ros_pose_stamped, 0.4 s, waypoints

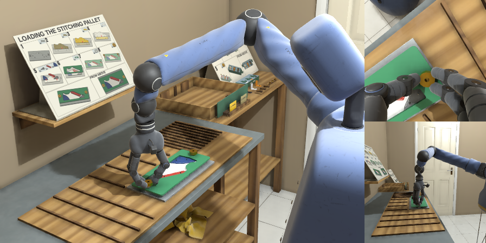R 695 -131 62, 0 1 -100, 64 77 0, 17, tips 0 -20 176, 15 20 178, -15 19 178. Base. Camera -132 906 826, 51 -77 -39, -84 -54 -3
pose: {position: {x: 0.6945, y: -0.1310, z: 0.0619}, orientation: {x: -0.339, y: -0.941, z: -0.002, w: 0.001}}
gripper: {position: 0.0173}
thumb: {thumb_x: 0.0000, thumb_y: -0.0202, thumb_z: 0.1760}
index: {index_x: 0.0152, index_y: 0.0199, index_z: 0.1776}
middle: {middle_x: -0.0152, middle_y: 0.0193, middle_z: 0.1780}
base: {forward: 0.0000, left: 0.0000, turn_left: 0.000}

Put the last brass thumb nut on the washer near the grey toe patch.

pose: {position: {x: 0.6935, y: -0.1299, z: 0.0614}, orientation: {x: -0.645, y: -0.764, z: 0.001, w: 0.004}}
gripper: {position: 0.0198}
thumb: {thumb_x: 0.0000, thumb_y: -0.0218, thumb_z: 0.1762}
index: {index_x: 0.0152, index_y: 0.0218, index_z: 0.1776}
middle: {middle_x: -0.0152, middle_y: 0.0210, middle_z: 0.1780}
